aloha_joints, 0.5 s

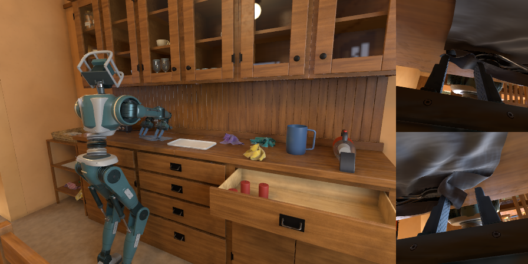R joints 80 -7 -94 28 -68 113 37, 470 -17 222, -64 0 -77, 1 -100 -1, 40. L joints 86 19 -105 53 119 -108 -146, 468 167 222, -64 -1 -77, 1 -100 1, 40. Torso joints 434. Base. Camera -770 -1289 599, 80 56 -20, 57 -82 -3
[1.503, 0.334, -1.831, 0.927, 2.078, -1.884, -2.542, 0.36, 1.404, -0.123, -1.637, 0.481, -1.193, 1.973, 0.654, 0.36, 0.434, 0.000, 0.000, 0.000]

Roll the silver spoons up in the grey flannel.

[1.504, 0.332, -1.829, 0.882, 2.065, -1.905, -2.582, 0.40, 1.411, -0.137, -1.644, 0.416, -1.203, 1.996, 0.604, 0.40, 0.434, 0.000, 0.000, 0.000]
